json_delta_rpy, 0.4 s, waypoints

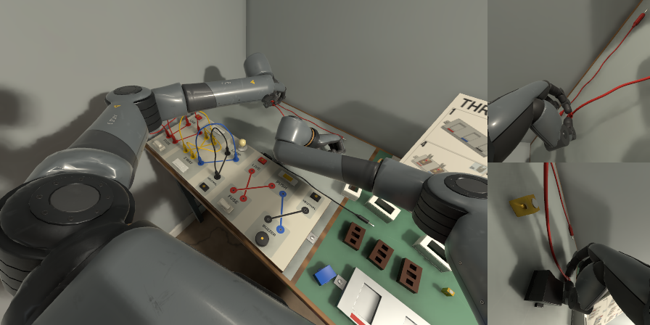R 615 -48 826, -13 -65 -75, 92 -36 15, 0, tips 17 34 108, 25 56 109, 6 44 74, -13 40 66. L 753 240 873, 13 18 -98, -92 38 -5, 0, tips 18 -36 107, 25 -57 108, 6 -45 64, -14 -43 56. Base. Head 28 52. Camera 131 35 1329, 53 29 -79, 47 -88 -1

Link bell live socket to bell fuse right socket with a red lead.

{"right": {"position": {"x": -0.8, "y": -0.6, "z": 6.5}, "rotation": {"roll": 2.0, "pitch": -0.5, "yaw": 0.0}, "thumb": {"thumb_x": 2.0, "thumb_y": 10.0, "thumb_z": -5.0}, "index": {"index_x": -1.0, "index_y": -10.2, "index_z": -5.5}, "middle": {"middle_x": 0.0, "middle_y": 0.1, "middle_z": -5.3}, "ring": {"ring_x": 0.0, "ring_y": 0.0, "ring_z": -5.1}}, "left": {"position": {"x": -0.2, "y": -0.4, "z": 5.1}, "rotation": {"roll": -1.5, "pitch": -0.2, "yaw": 1.5}, "thumb": {"thumb_x": 1.0, "thumb_y": -3.9, "thumb_z": -1.5}, "index": {"index_x": 0.1, "index_y": 3.7, "index_z": -1.8}, "middle": {"middle_x": 0.0, "middle_y": -0.1, "middle_z": 0.0}, "ring": {"ring_x": 0.2, "ring_y": -0.1, "ring_z": 0.0}}}
